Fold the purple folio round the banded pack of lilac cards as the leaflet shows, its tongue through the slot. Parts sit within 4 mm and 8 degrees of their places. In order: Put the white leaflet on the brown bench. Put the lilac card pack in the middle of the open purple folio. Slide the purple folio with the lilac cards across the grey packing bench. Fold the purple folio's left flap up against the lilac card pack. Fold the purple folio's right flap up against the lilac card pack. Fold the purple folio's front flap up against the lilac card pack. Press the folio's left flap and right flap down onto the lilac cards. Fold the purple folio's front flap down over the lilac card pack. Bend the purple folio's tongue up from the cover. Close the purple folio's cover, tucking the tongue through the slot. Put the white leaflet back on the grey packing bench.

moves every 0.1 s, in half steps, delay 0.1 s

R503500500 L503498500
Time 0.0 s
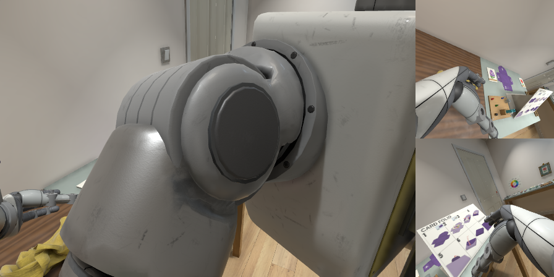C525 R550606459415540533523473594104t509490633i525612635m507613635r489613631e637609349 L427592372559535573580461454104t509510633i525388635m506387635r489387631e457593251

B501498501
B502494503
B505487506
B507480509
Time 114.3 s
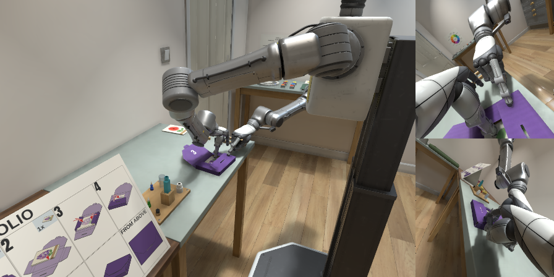C525 R537650533471594480424465445000t527586602i531618632m505543570r489541563e647591593 L520645534507599513452515414067t509506634i516392635m507453580r489457572e483550439

R501508497i500501500 L499498494
Ri501501499 L497496490t500498500
Ri501499500 L497488488
Ri500499500 L498474492
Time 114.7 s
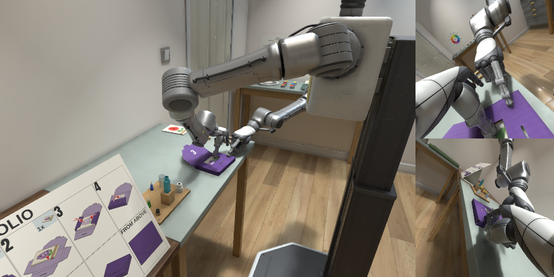C525 R537652533471594480424465445000t527586602i531620631m505543570r489541563e647592592 L520645534507599513452515414067t509506634i516392635m507453580r489457572e483550438

Ri500498501 L498476496t500501500
L502486499
hold
Ri500497501
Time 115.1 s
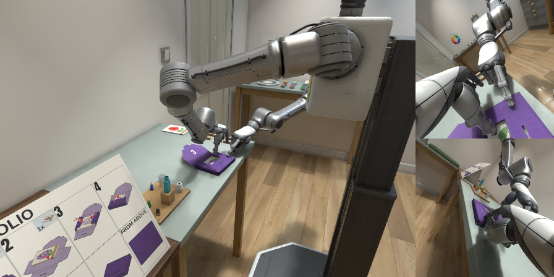C525 R537652533471594480424465445000t527586602i531620631m505543570r489541563e647592592 L519641533507599514452515414066t510505634i516392635m507453580r489457572e482547437

Lt500499500i500501500
L497488499t501495500i500505500
L494474501t501492500i500508500
Ri501497501 L489472496500496500500t502490500i500510500
L486482485498492501500t502490498i500510498
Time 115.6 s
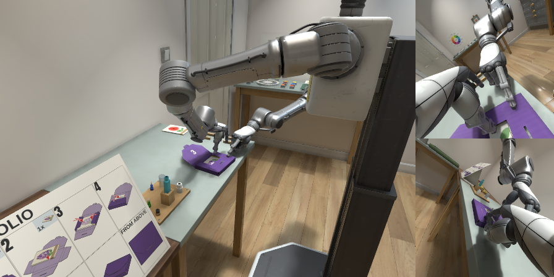C525 R537652533471594480424465445000t527586602i531619631m505543570r489541563e647592592 L519639533507599513452515414059t510501634i516398636m507453580r489457572e481545437

L480490472495482503500t502490494i500510494
L473490462491472504500t503490491i500510491
Ri500497501 L469488459489466505500t503490490i500510490
L469490459488464503500t502490494i500510494
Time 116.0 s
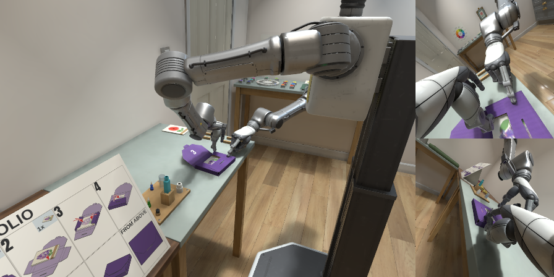C525 R537652533471594480424465445000t527586602i531619631m505543570r489541563e647592592 L514636529504599511463512408039t513487628i516412630m507453580r489457572e479538435

L469490459488462503500t502490497i501510497
L469488459488464503500i501510499
L468488462487464502500i501506500
L466488465487464502500t500497500e499448512
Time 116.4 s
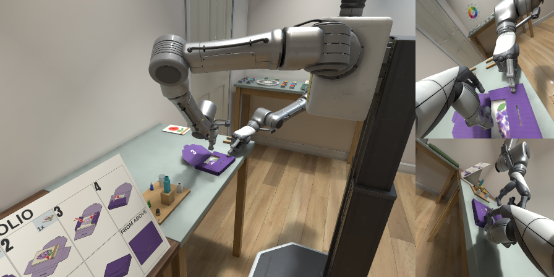C525 R537652533471594480424465445000t527586602i531619631m505543570r489541563e647592592 L508634520500600503488503401021t515476622i517424624m507453580r489457572e478528433

Ri500497501 L462490476487464500500t500497500i500501500
L456490488487464500500t499501500i500505499r500500499
L457492503487464500500t500501500i500501500
L457490516488464499500t500499500i500501500
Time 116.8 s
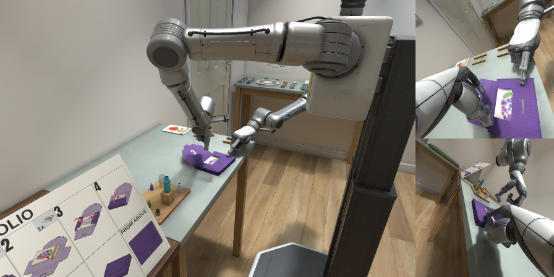C525 R537652533471594480424465445000t527586602i531619631m505543570r489541563e647591592 L500633515501600495513494401016t516473622i518428624m507453580r489457572e478519436

L459492526488464497500t501497500i500498500
L460492532488464497500r500500501
L462492536489464496500e520476566
L464494535489464496500e520482555
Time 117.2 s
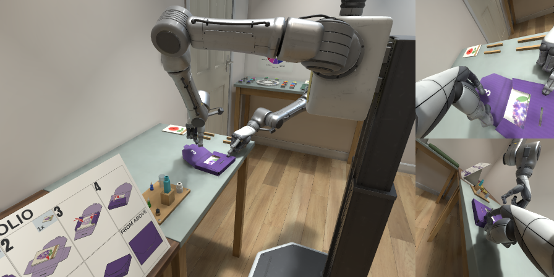C525 R537652533471594480424465445000t527586602i531619631m505543570r489541563e647591592 L491631519506599487538485409015t516472622i518428623m507453580r489457571e481511447

L463496533489464496500e520490557
L461494534489464496500e522490556
Ri500496502 L459494535491464495500e524492555
L463500533492464493500e524500551
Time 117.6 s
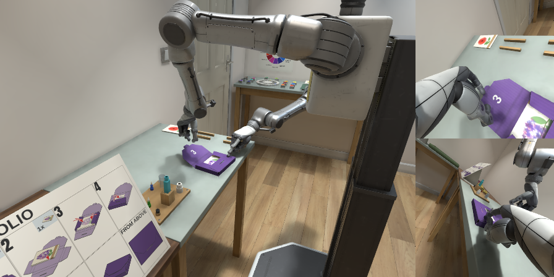C525 R537652533471594480424465445000t527586602i531619631m505543570r489541563e647591592 L483630527514597482559477423015t516471622i518428623m507453580r489457572e485508458

L470508530492464493500e520518546
L483524519492464493500e512536530
L495530509495470494500e503548516
R501500497 L499526503496480495500e499542503
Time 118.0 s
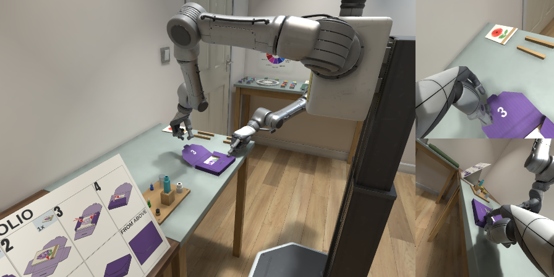C525 R537652533471594480424465445000t527586602i531619631m505543570r489541563e647592592 L477633533525595481575469442015t516471622i518428623m507453580r489457572e488511466

L502514499497490499500
Ri500497501
hold
L501498497
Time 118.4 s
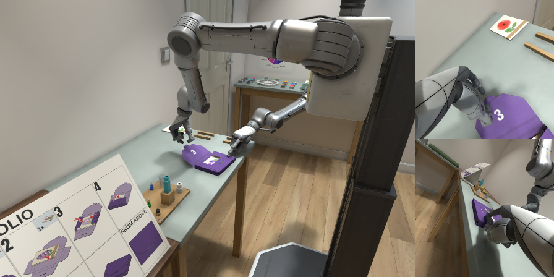C525 R537652533471594480424465445000t527586602i531619631m505543570r489541563e647592592 L477636533529594482580466450015t516471622i518428623m507453580r489457572e488516467

hold
Ri500497501
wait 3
L500518496e494532492
L503536492e492552484
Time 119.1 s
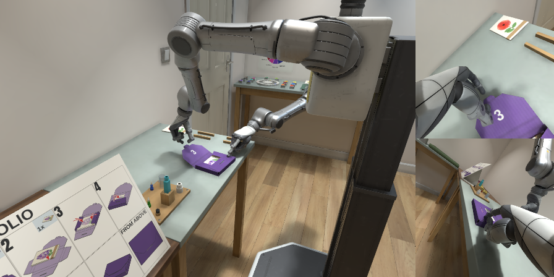C525 R537652533471594480424465445000t527586602i531619631m505543570r489541563e647592592 L477636533529594482580466450015t516471622i518428623m507453580r489457572e488516467

L513534485e491548480
Ri500496501 L521514483503500501500e491524482
L519512484507500510500e491524480
L509514491514500520500e490532474
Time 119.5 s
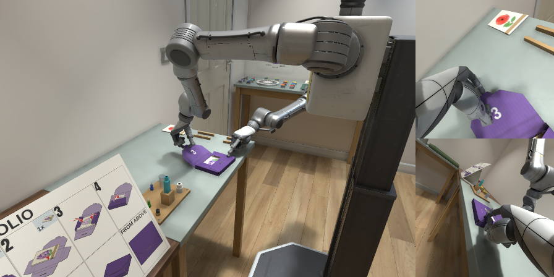C525 R537652533471594480424465445000t527586602i531619631m505543570r489541563e647591592 L479642532529594482580466450015t516471622i518428623m507453580r489457572e486524463

L505520496517500525500
Ri499496501 L501522497519500526500
L501524497519500526500
L501522497519500526500
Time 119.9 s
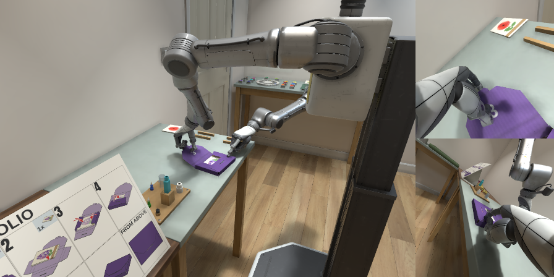C525 R537652533471594480424465445000t527586602i531619631m505543570r489541563e647592592 L479646531513599492584485448015t516471622i518428623m507453580r489457572e484532457

Ri500496501 L502520499517500527500e505556482
Ri500495501 L500518500517500525500
Ri500495502 L501514497512500521500
Ri500496502 L503512496510498515500i500502499
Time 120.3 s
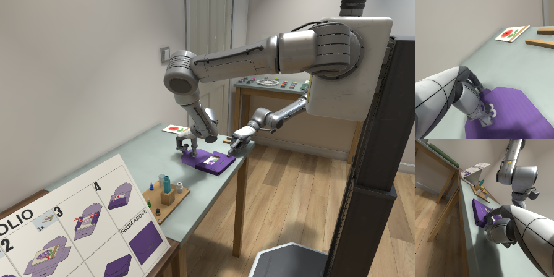C525 R537652533471594480424465445000t527586602i531618630m505543570r489541563e647592592 L479650532495600504585506447016t516471622i518426624m507453580r489457572e485543452

Ri500497502 Lt500497499i500505498m500500499r500500499
Ri500496502 L501502497504500503500t500494499i501507498m500500496r500500497
Lt500494499i501507498
Lm500500496r500500497
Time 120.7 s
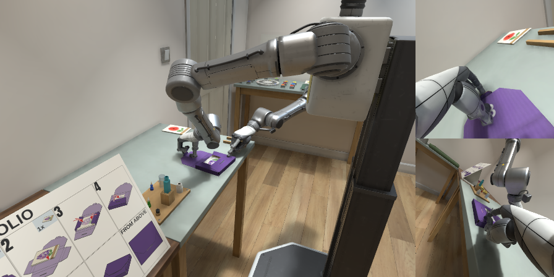C525 R537652533471594480424465445000t527586602i531618631m505543570r489541563e647592592 L479651532488599508584514448012t517469621i518429623m507453579r489457571e485547451

Lt500497500i501504499m500500497r500500497
L503498496502500504500t500491498i501510497m500500497r500500497
L505498496503500507500t501483494i503517492m500500497r500500497
Ri499497501 L506498495507500510500t501481493i504519490m500500497r500500497
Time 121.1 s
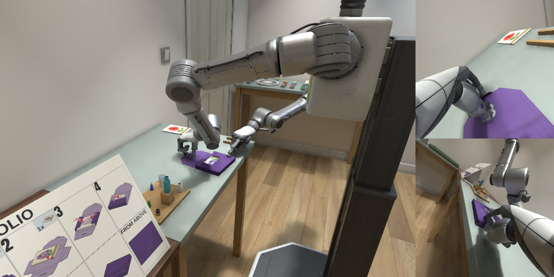C525 R537652533471594480424465445000t527586602i531618631m505543570r489541563e647592592 L478652532487599508584515448003t518463621i519434622m507453574r489457567e485547451

Ri499497501 L508498494508500512500t501485495i503515493m500500497r500499497
L508498494508500512500t500489497i502510497m500499497r500499497e506532484
L506500495t498508505i498493506m500500509r500500507e505528482
Lt498508504i498493505m500500507r500500508e503514492
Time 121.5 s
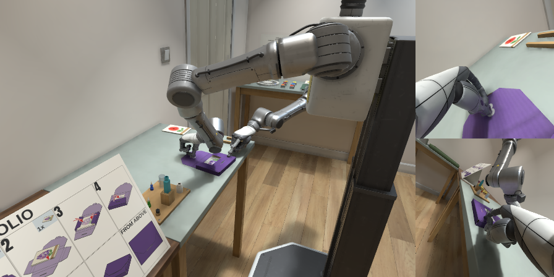C525 R537652533471593480424465445000t527586602i531618631m505543570r489541563e647592592 L480651531480597513583524449000t519454619i521444619m507453570r489456563e486551449

Ri499498501 Li497493504m500500507r500501506
Li498493503m500500504r500500503
R499498498500500500500 L499500498i498493503m500500502
R499498498i500497501 Lt500501500i498492504m500500502
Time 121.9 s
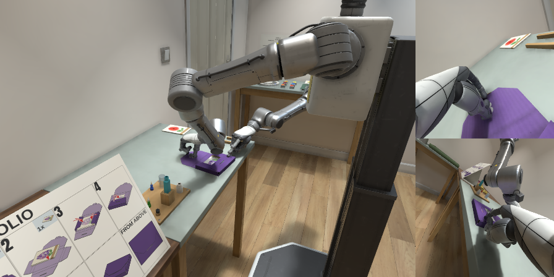C525 R537652533471594480424465445000t527586602i530619631m505543570r489541563e647592592 L480651531479597514582525449000t518461622i520441621m507453578r489457570e486553448

Li498493504
Li498493504
Ri501498500
L498506496499500498500
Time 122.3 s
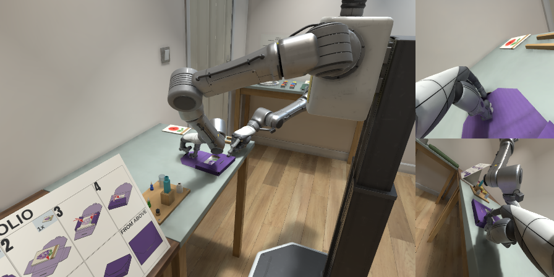C525 R537651533471593479424464445000t527586602i530618631m505543570r489541563e647591592 L480651531479597514582525449000t518462623i519438623m507453580r489457572e486553448

L498510496496500495500i498493504
L497514495490500489500
Ri500497501 L495514498483498477500
L493510499483498475500
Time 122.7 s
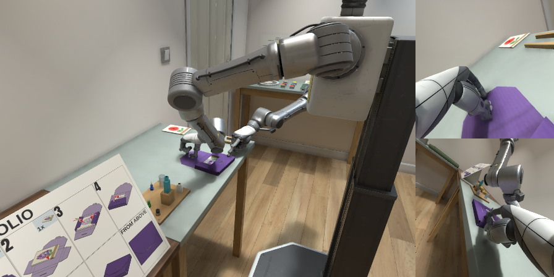C525 R537651533471593480424464445000t527586602i531619630m505543570r489541563e646591592 L481651531482598512583522448000t518461622i519438624m507453580r489457572e486552448

L495508498490500483500i498494502
Ri500496502
R501500497
hold
